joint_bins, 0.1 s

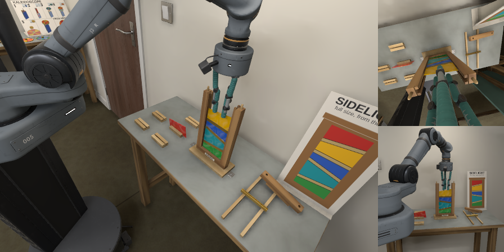R joints -40 12 39 71 -23 83 -90, 571 308 243, 1 1 -100, 100 6 1, 26. Torso joints 786. Base. Camera 627 -220 591, -23 74 -63, 94 34 7

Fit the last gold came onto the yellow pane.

128 128 127 128 128 128 128 52 128 128 128 128
